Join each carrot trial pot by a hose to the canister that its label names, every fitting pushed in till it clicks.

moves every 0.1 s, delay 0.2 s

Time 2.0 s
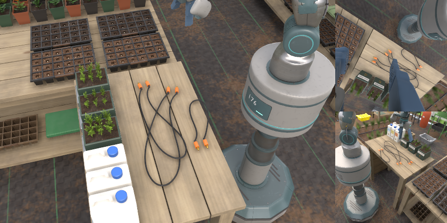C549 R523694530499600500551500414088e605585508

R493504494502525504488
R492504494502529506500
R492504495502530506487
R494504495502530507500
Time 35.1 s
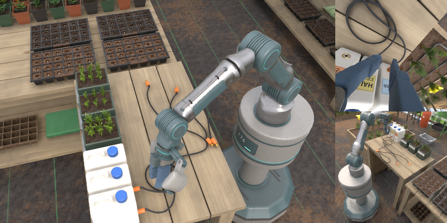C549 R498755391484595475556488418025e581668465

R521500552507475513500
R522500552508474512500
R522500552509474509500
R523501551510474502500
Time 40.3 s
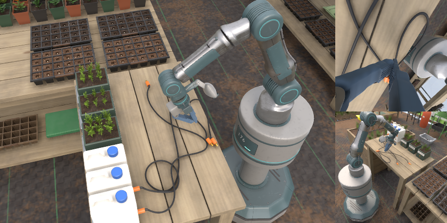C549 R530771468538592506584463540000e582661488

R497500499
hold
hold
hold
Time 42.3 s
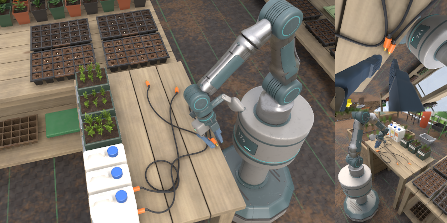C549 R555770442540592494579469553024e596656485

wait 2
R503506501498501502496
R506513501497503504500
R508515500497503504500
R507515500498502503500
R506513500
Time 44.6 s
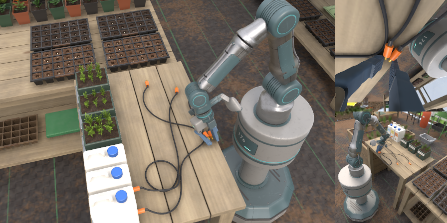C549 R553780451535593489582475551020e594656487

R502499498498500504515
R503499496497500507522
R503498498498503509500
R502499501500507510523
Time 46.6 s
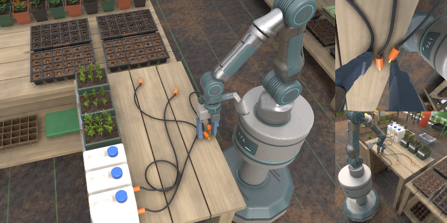C549 R550781459509599486596495527046e608651494

R502498489498498498483
R499499491498494496500
R496499495498490493496
R493499499499489492500
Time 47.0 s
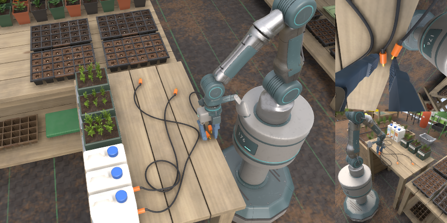C549 R551780454512598485596493528029e606652493

R492499502499490492497
R492498506500492493500
R493498508500495493500
R495499509500498494497
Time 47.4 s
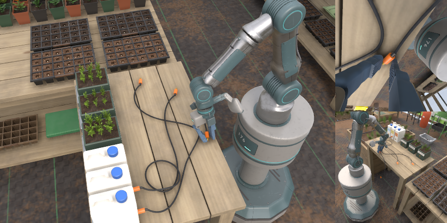C549 R548780454525596486589483543022e596655490

R496500510501499495500
R498501509501500497500
R499502507500500498500
R499503507501500498497
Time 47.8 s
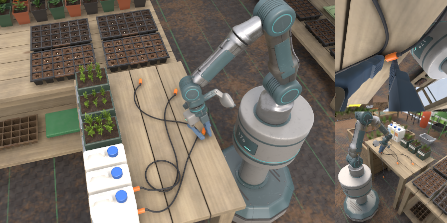C549 R545780457533593488585476546018e591657489

R498504506502501498491
R499504505501501499492
hold
R501504502501500500495
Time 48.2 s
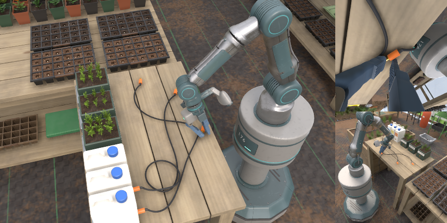C549 R544780459536593488585473546007e589658490

R501503502
hold
R501499501500500500500
hold
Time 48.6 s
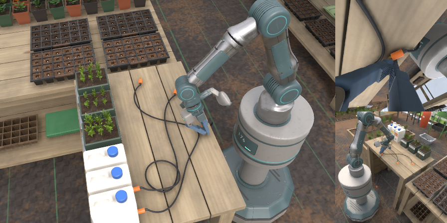C549 R544781460536592489585472546000e588658489

R501499500
hold
hold
hold
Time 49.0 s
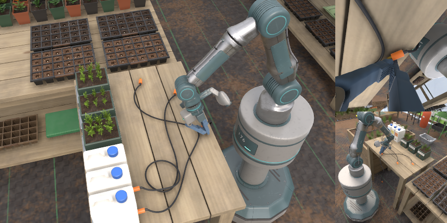C549 R544781460537592489585472546000e588658489

hold
hold
hold
hold
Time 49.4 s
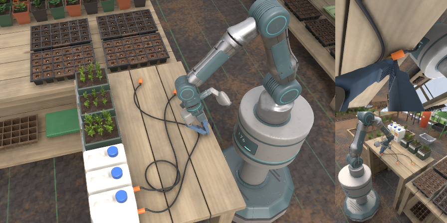C549 R544781460536592489585472546000e588658489

hold
hold
hold
hold
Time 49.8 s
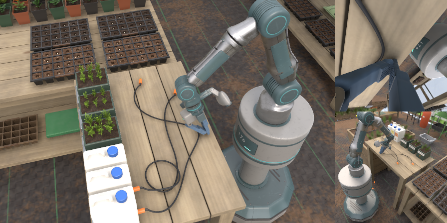C549 R544781460536592489585472546000e588658489

hold
hold
hold
hold
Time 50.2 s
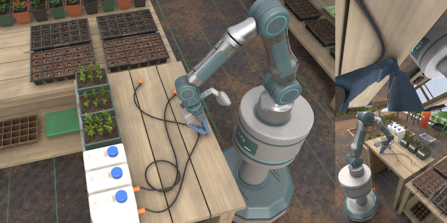C549 R544781460536592489585472546000e588658489

R497489501
R492478504501502500506
R484473513504509502500
R477474521508517504508
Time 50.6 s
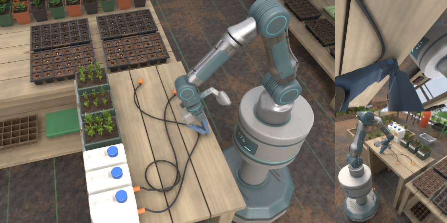C549 R543778460536592489585472545000e590657490

R475479525510524506500
R476485525511528509503
R477488524510529511500
R479490522508529513503
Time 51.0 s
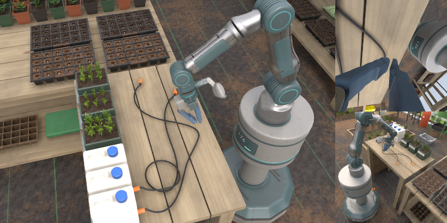C549 R534769468529595490594473521006e593656494

R481491520506529514500
R482490519504529515503
R482491518502529515500
R482491518500529515500
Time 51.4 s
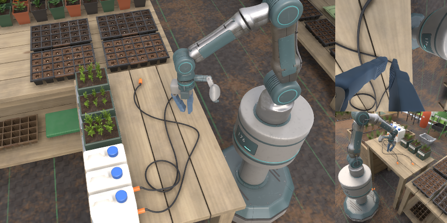C549 R523764479505600494595494470014e603652498

R482492517498529514500
R483492518497530512505
R483493518495530510500
R483494518494531509500
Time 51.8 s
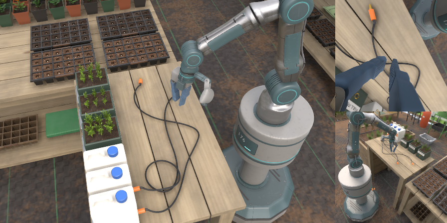C549 R515760487481598496572511431018e610651500

R483494518493531507500
R483494518492531505504
R483495519492531503500
R484496519493532501500
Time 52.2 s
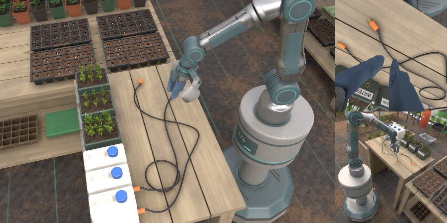C549 R507758495469595498531508405022e610651501

R484497519493532499500
R484497519494532498500
R484498520495532498500
R484498520496532498503
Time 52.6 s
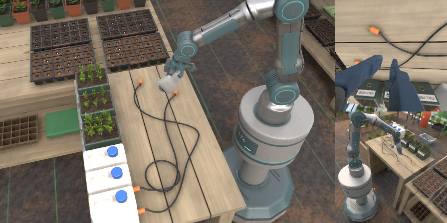C549 R500757502468595501489498401023e605652502

R483499521497532499500
R482499521498533501500
R481499522498533503500
R480499523498532505500
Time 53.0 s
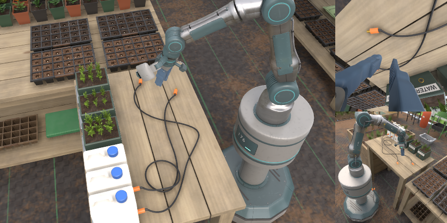C549 R492757511474596508444492418026e595655503

R479502524498532507500
R477507524498532509500
R476516524497530510500
R476523523497528511500
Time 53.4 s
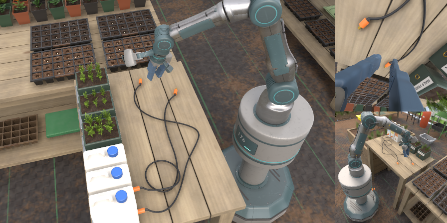C549 R481758523474595518410483461026e584659505

R482523517498519509500
R490519509499509505500
R496512504
R499506502500501501500
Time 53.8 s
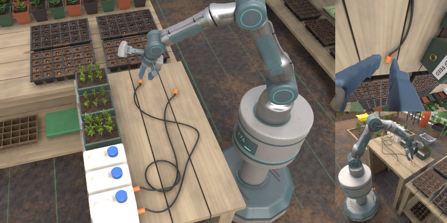C549 R472767531470593523405471493026e576663507

hold
hold
R501499499
hold
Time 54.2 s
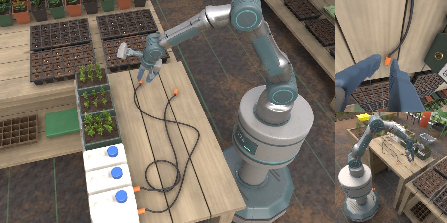C549 R471771532469592523405469497026e574664508

hold
hold
hold
R502498500
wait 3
R499504501501500500495
R497510503502500500500
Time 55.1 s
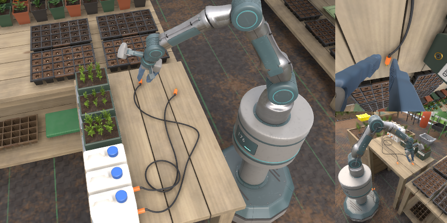C549 R471771532469592523405469496026e574664508

R495514505503501501500
R495514505
R497513504
R498509504501500500496
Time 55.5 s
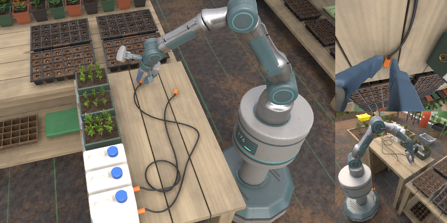C549 R469776534469591526405469496021e571666508

R499505503
R501504501
hold
R501500500500500500483
